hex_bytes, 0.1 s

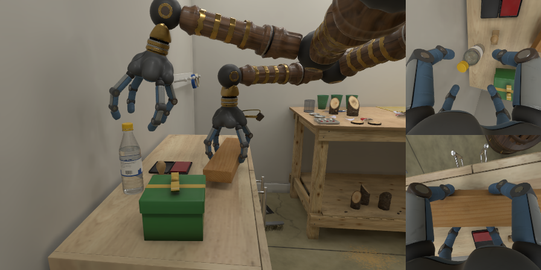R 91 312 910, 0 100 0, -88 0 -48, 118, tips 0 -70 178, 65 -7 178, -7 67 179, -67 8 178. L -179 130 728, -31 95 4, 75 22 62, 120, tips 0 70 179, 70 0 179, 0 -70 179, -70 0 179. Camera 370, 0 25 97, 100 2 0

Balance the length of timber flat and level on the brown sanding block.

8008008008008008006438008008008008008008008008008008008008047F68E28008008006DE8007DE8007E480080080081C80081C800800
